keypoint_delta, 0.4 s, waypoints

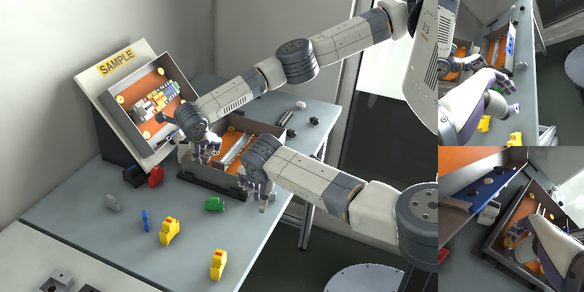R -53 794 1013, -4 99 -10, 40 11 91, 14, tips 12 34 123, 25 65 125, 6 61 124, -10 43 56, -22 42 51. L 100 700 743, 0 100 -7, 1 -7 -100, 26, tips 16 -26 124, 24 -68 125, 6 -68 125, -10 -40 66, -21 -39 59. Base. Camera 837, 0 59 81, 100 0 0

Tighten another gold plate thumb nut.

R497500504510498485499500508t500495500i501505500m500505500r500500500l501499501 L499500500501501505501500496t500500500i501500500m500500500r500500500l500500499
